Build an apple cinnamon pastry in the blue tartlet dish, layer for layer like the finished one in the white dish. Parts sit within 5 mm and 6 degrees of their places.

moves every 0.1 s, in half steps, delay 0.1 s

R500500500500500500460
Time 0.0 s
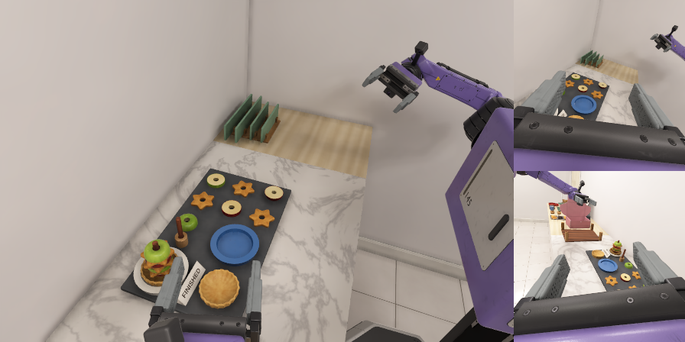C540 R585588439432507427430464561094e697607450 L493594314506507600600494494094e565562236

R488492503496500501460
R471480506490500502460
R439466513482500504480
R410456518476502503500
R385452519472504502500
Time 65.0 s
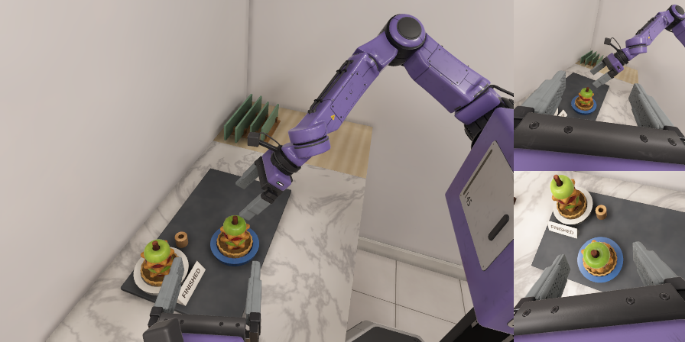C540 R502631388437578492487500599094e591553448 L493594314506507600600494494094e565562236

R567476547
R551486536
R531494520
R514498509
R503500503500500500500
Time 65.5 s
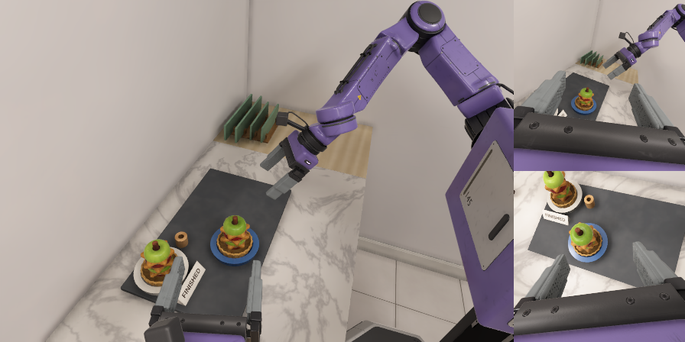C540 R514627396438578492487500599094e602550456 L493594314506507600600494494094e565562236

hold
hold
hold
R502500500
hold
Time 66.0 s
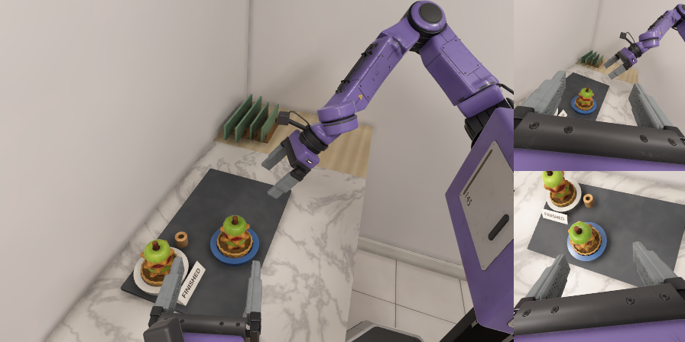C540 R514627396437578492487500599094e602550456 L493594314506507600600494494094e565562236

hold
hold
hold
hold
hold
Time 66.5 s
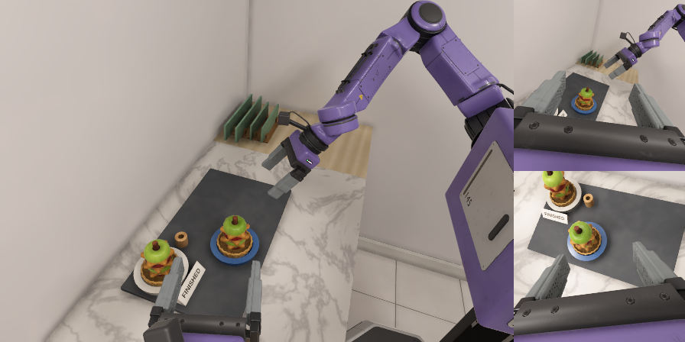C540 R514627396437578492487500599094e602550456 L493594314506507600600494494094e565562236

done
